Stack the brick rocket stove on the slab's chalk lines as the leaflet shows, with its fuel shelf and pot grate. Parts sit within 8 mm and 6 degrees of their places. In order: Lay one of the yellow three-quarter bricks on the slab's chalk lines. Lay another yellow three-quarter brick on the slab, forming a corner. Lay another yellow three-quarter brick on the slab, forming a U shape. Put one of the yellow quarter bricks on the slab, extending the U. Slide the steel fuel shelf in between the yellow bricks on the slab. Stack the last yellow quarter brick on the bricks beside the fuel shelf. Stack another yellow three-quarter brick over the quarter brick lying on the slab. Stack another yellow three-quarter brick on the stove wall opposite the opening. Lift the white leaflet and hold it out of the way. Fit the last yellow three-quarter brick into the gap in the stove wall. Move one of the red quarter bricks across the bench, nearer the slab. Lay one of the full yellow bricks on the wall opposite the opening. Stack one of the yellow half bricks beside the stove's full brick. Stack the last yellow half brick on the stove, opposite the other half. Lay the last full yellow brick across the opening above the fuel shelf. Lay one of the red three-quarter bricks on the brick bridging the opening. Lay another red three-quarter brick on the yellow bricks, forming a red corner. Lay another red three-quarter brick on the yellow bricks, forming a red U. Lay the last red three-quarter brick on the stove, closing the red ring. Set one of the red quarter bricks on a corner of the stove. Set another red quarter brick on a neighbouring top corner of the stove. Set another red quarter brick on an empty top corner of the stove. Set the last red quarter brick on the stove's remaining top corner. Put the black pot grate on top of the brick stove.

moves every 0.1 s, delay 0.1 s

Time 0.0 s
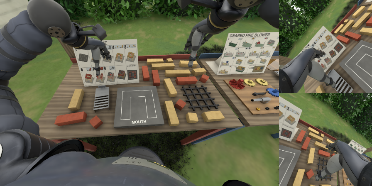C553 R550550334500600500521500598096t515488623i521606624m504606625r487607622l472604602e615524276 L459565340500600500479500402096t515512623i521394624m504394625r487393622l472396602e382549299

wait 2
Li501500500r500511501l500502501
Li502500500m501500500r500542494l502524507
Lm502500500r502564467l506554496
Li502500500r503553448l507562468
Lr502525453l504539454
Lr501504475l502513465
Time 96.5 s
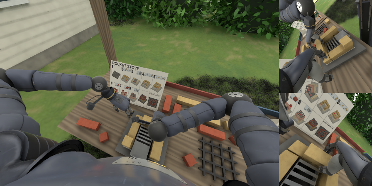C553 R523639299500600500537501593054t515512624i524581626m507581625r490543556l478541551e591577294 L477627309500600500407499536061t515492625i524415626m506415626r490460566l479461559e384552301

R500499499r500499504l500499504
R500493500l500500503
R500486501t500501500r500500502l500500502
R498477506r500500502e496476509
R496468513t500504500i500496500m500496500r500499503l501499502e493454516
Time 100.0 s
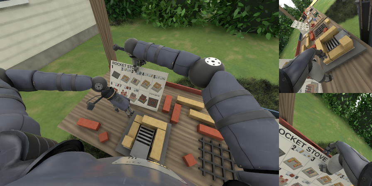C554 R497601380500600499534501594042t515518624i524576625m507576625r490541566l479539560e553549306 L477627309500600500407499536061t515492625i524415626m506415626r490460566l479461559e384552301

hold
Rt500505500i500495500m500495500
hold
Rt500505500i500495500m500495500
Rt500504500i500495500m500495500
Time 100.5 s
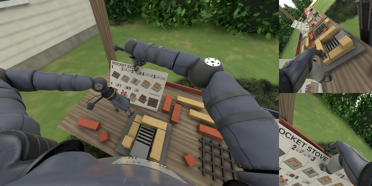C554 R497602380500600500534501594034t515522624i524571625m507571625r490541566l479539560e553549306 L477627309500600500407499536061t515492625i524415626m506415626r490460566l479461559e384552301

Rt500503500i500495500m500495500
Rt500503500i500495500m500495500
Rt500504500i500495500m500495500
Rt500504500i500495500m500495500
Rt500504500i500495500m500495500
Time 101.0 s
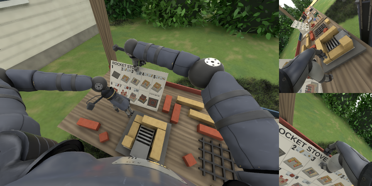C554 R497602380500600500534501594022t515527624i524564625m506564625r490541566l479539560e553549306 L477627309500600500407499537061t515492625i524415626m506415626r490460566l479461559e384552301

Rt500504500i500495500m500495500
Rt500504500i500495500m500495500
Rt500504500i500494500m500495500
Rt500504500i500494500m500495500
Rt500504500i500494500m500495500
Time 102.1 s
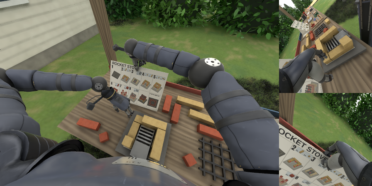C554 R497602380500600499534501594001t515536624i524553626m506552625r490541565l479539559e553549306 L477627309500600500407499536061t515492625i524415626m506415626r490460566l479461559e384552301

Rt503521492i497489496m499491495r500500497l501500497
hold
Rr500500497
Rt503520492r500500497l500500498
hold
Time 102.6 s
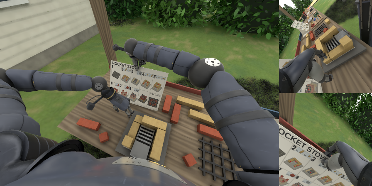C554 R497601380499600499534501594000t515537624i523552626m505551625r490540561l480539555e553549306 L477627309500600500407499536061t515492625i524415626m506415626r490460566l479461559e384552301

R499500498r500501497l500501498
R498498494
R496495489e504492500
R494492483t503520492r499501499l500501499
R492490476
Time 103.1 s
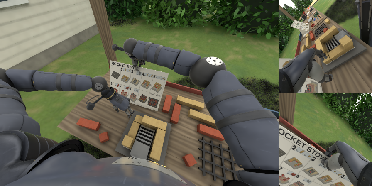C554 R496600378499600499534501594000t515537624i523552626m505551625r491541557l479540552e554547306 L477627309500600500407499537061t515492625i524415626m506415626r490460566l479461559e384552301

R490489470
R489489470r500501499l500501499
R490491473
R493494479
R495496487
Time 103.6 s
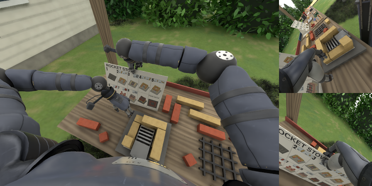C553 R491594363500600500534500594000t515538624i522551625m505551624r490542556l478541551e557543306 L477627309500600500407499536061t515492625i524415626m506415626r490460566l479461559e384552301

R497494493
R499488497
R502478498e501485499
R506467498500501500500
R514461495500502500500
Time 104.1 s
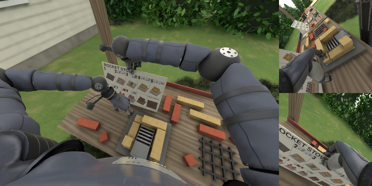C554 R490589359500600499534501594000t515538624i522551625m505551624r490543556l478542551e558540305 L477627309500600500407500536061t515492625i524415626m506415626r490460566l479461559e384552301

R525462490500504500500e522480495
R539469486500506500500e535471490
R552479481499507500500t502520492i499491496m500492496e545475487
R560487478499509500500e552487485
R564492477499510500500e555495482
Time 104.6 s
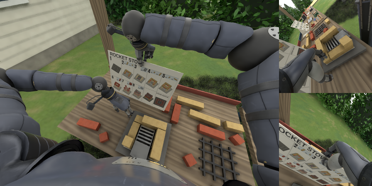C554 R507572353499600500542500591000t515538624i523550625m505551624r490543556l478542551e573528301 L477627309500600500407500537061t515492625i524415626m506415626r490460566l479461559e384552301

R564494477500510499500e552494478
R564496477500510499500e552487470
R564498477499510500500e551491466
R564500476499509500500e548500465
R564502476499509499500e547506462
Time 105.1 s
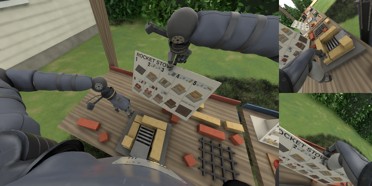C554 R542569340499600500558500581000t515538624i524550625m505551624r490543556l478542551e602523287 L477627309500600500407500536061t515492625i524415626m506415626r490460566l479461559e384552301

R564503477499510499500e543509460
R563504477499510500500e540513457
R562506477500510500500e537513453
R557507478500509499500e531513454
R549506481500507499500e523513460
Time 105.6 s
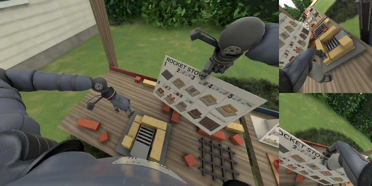C554 R577572327499600500572501569000t515538624i524550625m505551624r490543556l478542551e626529263 L477628309500600500407500536061t515492625i524415626m506415626r490460566l479461559e384552301

R537506486500506500500e515511469
R524504492499504500500
R512501496
R504500499500501499500
hold
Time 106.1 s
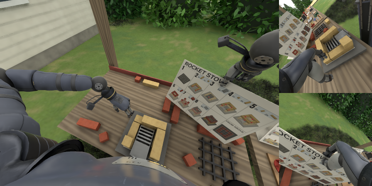C554 R595575320499600499578501562000t515538624i524550625m505551624r490543556l478542551e633534248 L477627309500600500407499536061t515492625i524415626m506415626r490460566l479461559e384552301

R499499500
hold
hold
L503500506500497500500t500504500i500495500m500495500
L508500513500493500500t500508500i500492500m500492500
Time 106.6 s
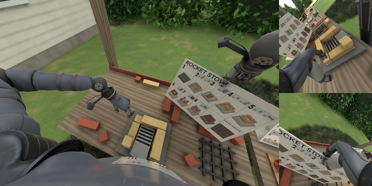C554 R595575320500600500579500562000t515538624i524550625m505551624r490543556l478542551e634534248 L477627309500600500407499536061t515492625i524415626m506415626r490460566l479461559e384552301

L514501524500487500500
L520501535500481500500
L526502546500476500500e523497522
L531504553500472500500e530496526
L533506556501470500500e535497527
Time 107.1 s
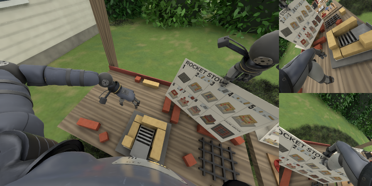C554 R595575320500600500579500562000t515538624i524550625m505551624r490543556l478542551e634534249 L486628325499600500400499508077t515499625i524407626m506407626r490460566l479461559e391552309

L533508557501469500500
Rt501520492m500493497 L533509557501469500500
L533511557501470499500
L532514557501470499500
L531516556501469500500e550520516
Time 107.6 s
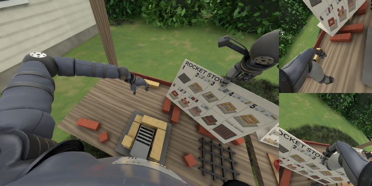C554 R595575320500600500579500562000t515538624i524550625m505551625r490543556l478542551e633534248 L504632356499600499412499453077t515500624i524407626m506407626r490460566l479461559e413554322

L532518555501470500500e555519513
L531518554501471500500e560521509
L527518547501475501500e557520503
L521515538502479501500e552517499
L514511526502485500500
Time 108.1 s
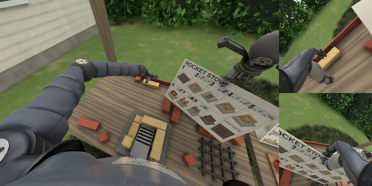C554 R595575320500600500579500562000t514538624i524550625m505551625r490543556l478542551e633534248 L521642385500600498449498414077t515500624i524407626m506407626r490460566l479461559e443565328

L508506516501491500500
L503503507
L500501502501499500500
L499500500
hold
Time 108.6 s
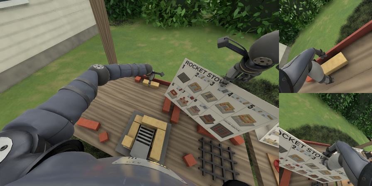C554 R595575320500600500579500562000t514538624i524550625m505551625r490543556l478542551e634534248 L526646394500600499463499407077t515500624i524407626m506407626r490460566l479461559e455569327

L500501500
L500506500
L500511500
L500517500
L500520500t500496500i500503500m500504500
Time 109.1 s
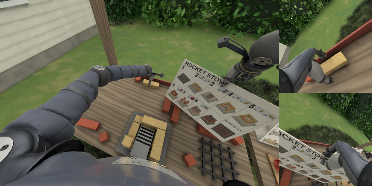C554 R595575320500600500579500562000t514538624i524550625m505551625r490543556l478542551e634534248 L526648394500600500463500407077t515500624i524407626m506407626r490460566l479461559e456571326

L500518499t500488500i500511500m500512500
Rt502520492m500492496 L500514499
L499509500t500489500i500499500m500500499
L499506498t500490500
Lt500490500m500496500
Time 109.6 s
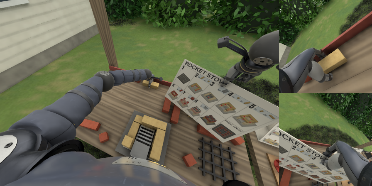C554 R595575320500600500579501562000t515538624i524550625m506551625r490543556l478542551e633534248 L526657394500600500463500407058t515488625i524415626m506415626r490460566l479461559e459577324

Lt500491500m500498500
Lt500499499i500503500m500504500
Lt501486497i499511500m500513499r500500498l500500499
Lt500498500i500506500m500507500r500500501l500500501
Lt500500501i500501500m500499500r500500501
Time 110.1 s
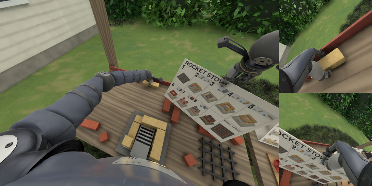C554 R595575320500600500579500562000t515538624i524550625m506551625r490543556l478542551e634534248 L526657394500600500463500407049t515477624i523413626m506414625r490460566l479461559e460577324

Lt500493499i500504500m500505500r500500501l501500500
Lt502475492i499513499m499514497r500500497l500500497
Lt504461483i499522497m499523494l501500497
Lt504462483i498522497m499522494r500500497
Rt503521492 L500496500t504460482i498524496m500524494r500500497l501499498
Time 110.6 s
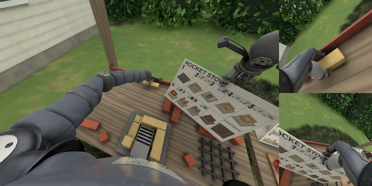C554 R595575320500600500579500562000t515538624i524550625m506551625r490543556l478542551e634534248 L526658394500600500463500407042t515474624i523417626m506417625r490460564l479461557e460577324

L500489501l501500498
L500478499r500500497l500500498e490484506
L498467496500502500500i499523496r500500497l500500498e483476509
L495459487500506500500
L492455477500510500500t505460481r500499497l500499498
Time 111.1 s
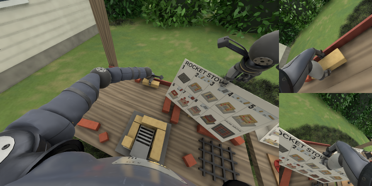C554 R595575320500600499579501562000t515538624i524550625m506551625r490543556l478542551e633534248 L526650393499600500462499408042t515474624i523417626m507418625r490460560l479460554e455571326

L488458466500515500500
L484465455500521500500e449473500
L481472446499525500500r500499498l500499498e450477496
L480475442499527500500e452480492
L481477440499528499500e455482489
